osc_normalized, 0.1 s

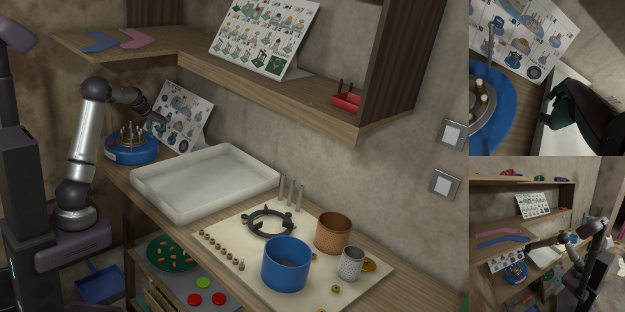R 570 326 161, 0 0 -100, 99 -14 0, 11, tips 15 28 124, 15 66 125, 7 43 74, -10 40 66, -22 39 60. Base. Camera -363 -1188 1008, 61 64 -46, 75 -65 9

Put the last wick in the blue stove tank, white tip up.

[0.020, -0.150, -0.017, 0.000, 0.000, -0.034, 0.76, 0.000, 0.000, 0.000, 0.000, 0.000, 0.000, 0.000, 0.000, 0.000, 0.000, 0.000, 0.000, 0.000, 0.000, 0.000, 0.000, 0.000, 0.000]
